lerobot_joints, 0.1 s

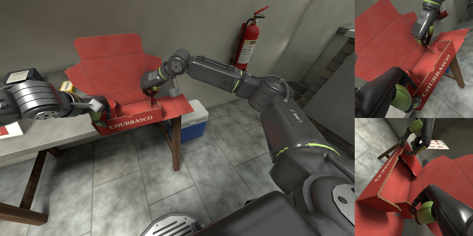R joints 82 40 -74 89 82 -52 -32, 603 -108 63, 43 -4 -90, 29 95 9, 0, tips 15 42 123, 17 53 124, 6 45 63, -10 43 56, -22 41 51. L joints 113 40 -111 113 69 -50 57, 506 82 68, 9 -4 -100, -89 45 -10, 10, tips 16 -27 123, 16 -60 122, 6 -44 66, -10 -42 59, -22 -41 54. Torso joints 234. Base. Camera 95 -30 425, 65 -26 -72, -38 -93 0
{"right_j1.pos": 82.3, "right_j2.pos": 39.5, "right_j3.pos": -74.1, "right_j4.pos": 89.3, "right_j5.pos": 81.8, "right_j6.pos": -52.4, "right_j7.pos": -32.0, "right_grip.pos": 0, "right_thumb_x.pos": 15.2, "right_thumb_y.pos": 41.8, "right_thumb_z.pos": 122.6, "right_index_x.pos": 16.6, "right_index_y.pos": 53.0, "right_index_z.pos": 124.1, "right_middle_x.pos": 6.5, "right_middle_y.pos": 44.9, "right_middle_z.pos": 62.7, "right_ring_x.pos": -10.1, "right_ring_y.pos": 43.3, "right_ring_z.pos": 55.8, "right_little_x.pos": -21.8, "right_little_y.pos": 41.5, "right_little_z.pos": 51.1, "left_j1.pos": 113.3, "left_j2.pos": 40.2, "left_j3.pos": -111.1, "left_j4.pos": 112.7, "left_j5.pos": 68.7, "left_j6.pos": -49.5, "left_j7.pos": 57.5, "left_grip.pos": 11, "left_thumb_x.pos": 15.6, "left_thumb_y.pos": -26.6, "left_thumb_z.pos": 123.1, "left_index_x.pos": 16.4, "left_index_y.pos": -59.5, "left_index_z.pos": 122.0, "left_middle_x.pos": 6.3, "left_middle_y.pos": -43.8, "left_middle_z.pos": 66.2, "left_ring_x.pos": -10.0, "left_ring_y.pos": -41.7, "left_ring_z.pos": 59.3, "left_little_x.pos": -21.8, "left_little_y.pos": -40.6, "left_little_z.pos": 53.9, "t1.pos": 234.5, "forward.pos": 0.0, "left.pos": 0.0, "turn_left.pos": 0.0}

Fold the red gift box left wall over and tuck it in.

{"right_j1.pos": 81.9, "right_j2.pos": 39.4, "right_j3.pos": -74.3, "right_j4.pos": 88.9, "right_j5.pos": 82.0, "right_j6.pos": -52.3, "right_j7.pos": -32.3, "right_grip.pos": 0, "right_thumb_x.pos": 22.9, "right_thumb_y.pos": 67.8, "right_thumb_z.pos": 110.0, "right_index_x.pos": 24.5, "right_index_y.pos": 20.2, "right_index_z.pos": 102.2, "right_middle_x.pos": 6.4, "right_middle_y.pos": 44.9, "right_middle_z.pos": 62.6, "right_ring_x.pos": -10.2, "right_ring_y.pos": 43.6, "right_ring_z.pos": 55.5, "right_little_x.pos": -21.4, "right_little_y.pos": 41.5, "right_little_z.pos": 51.2, "left_j1.pos": 113.2, "left_j2.pos": 40.1, "left_j3.pos": -111.1, "left_j4.pos": 112.4, "left_j5.pos": 68.9, "left_j6.pos": -49.5, "left_j7.pos": 57.4, "left_grip.pos": 5, "left_thumb_x.pos": 15.6, "left_thumb_y.pos": -29.6, "left_thumb_z.pos": 123.1, "left_index_x.pos": 16.5, "left_index_y.pos": -59.5, "left_index_z.pos": 124.0, "left_middle_x.pos": 6.3, "left_middle_y.pos": -44.8, "left_middle_z.pos": 63.2, "left_ring_x.pos": -10.2, "left_ring_y.pos": -42.2, "left_ring_z.pos": 57.1, "left_little_x.pos": -21.7, "left_little_y.pos": -41.3, "left_little_z.pos": 52.6, "t1.pos": 234.3, "forward.pos": 0.0, "left.pos": 0.0, "turn_left.pos": 0.0}
